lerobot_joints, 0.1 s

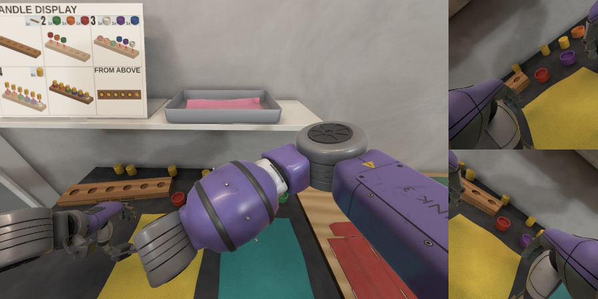R joints 114 2 -108 119 -132 95 -57, 374 94 108, 0 0 -100, 100 -3 0, 73, tips 15 3 124, 21 90 126, 4 91 125, -12 91 121. L joints 94 90 -93 141 37 -55 66, 380 283 109, 0 0 -100, -100 3 0, 73, tips 15 -3 124, 21 -90 125, 4 -91 125, -13 -91 122. Torso joints 435. Base. Head 0 35. Camera 173 0 535, 82 0 -57, 0 -100 0
{"right_j1.pos": 113.9, "right_j2.pos": 1.9, "right_j3.pos": -107.8, "right_j4.pos": 118.8, "right_j5.pos": -131.9, "right_j6.pos": 95.3, "right_j7.pos": -57.0, "right_grip.pos": 76, "right_thumb_x.pos": 14.7, "right_thumb_y.pos": 2.6, "right_thumb_z.pos": 124.2, "right_index_x.pos": 21.1, "right_index_y.pos": 90.4, "right_index_z.pos": 125.6, "right_middle_x.pos": 3.6, "right_middle_y.pos": 90.6, "right_middle_z.pos": 125.4, "right_ring_x.pos": -12.4, "right_ring_y.pos": 90.8, "right_ring_z.pos": 121.4, "left_j1.pos": 94.2, "left_j2.pos": 90.3, "left_j3.pos": -92.5, "left_j4.pos": 140.8, "left_j5.pos": 36.6, "left_j6.pos": -55.4, "left_j7.pos": 66.1, "left_grip.pos": 76, "left_thumb_x.pos": 14.6, "left_thumb_y.pos": -2.7, "left_thumb_z.pos": 124.4, "left_index_x.pos": 20.9, "left_index_y.pos": -90.5, "left_index_z.pos": 125.2, "left_middle_x.pos": 3.7, "left_middle_y.pos": -90.6, "left_middle_z.pos": 125.3, "left_ring_x.pos": -12.7, "left_ring_y.pos": -91.3, "left_ring_z.pos": 121.7, "t1.pos": 434.9, "forward.pos": 0.0, "left.pos": 0.0, "turn_left.pos": 0.0, "pan.pos": 0.1, "tilt.pos": 35.0}

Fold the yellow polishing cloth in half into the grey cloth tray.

{"right_j1.pos": 109.6, "right_j2.pos": -0.8, "right_j3.pos": -112.3, "right_j4.pos": 115.2, "right_j5.pos": -136.4, "right_j6.pos": 93.9, "right_j7.pos": -54.5, "right_grip.pos": 76, "right_thumb_x.pos": 14.8, "right_thumb_y.pos": 2.7, "right_thumb_z.pos": 124.3, "right_index_x.pos": 21.1, "right_index_y.pos": 90.5, "right_index_z.pos": 125.6, "right_middle_x.pos": 3.7, "right_middle_y.pos": 90.8, "right_middle_z.pos": 125.4, "right_ring_x.pos": -12.4, "right_ring_y.pos": 91.0, "right_ring_z.pos": 121.4, "left_j1.pos": 88.7, "left_j2.pos": 88.9, "left_j3.pos": -96.2, "left_j4.pos": 137.3, "left_j5.pos": 26.5, "left_j6.pos": -50.4, "left_j7.pos": 71.3, "left_grip.pos": 76, "left_thumb_x.pos": 14.7, "left_thumb_y.pos": -2.8, "left_thumb_z.pos": 124.4, "left_index_x.pos": 20.9, "left_index_y.pos": -89.8, "left_index_z.pos": 125.2, "left_middle_x.pos": 3.8, "left_middle_y.pos": -90.8, "left_middle_z.pos": 125.3, "left_ring_x.pos": -12.6, "left_ring_y.pos": -91.7, "left_ring_z.pos": 121.7, "t1.pos": 434.9, "forward.pos": 0.0, "left.pos": 0.1, "turn_left.pos": 0.0, "pan.pos": 0.1, "tilt.pos": 35.1}
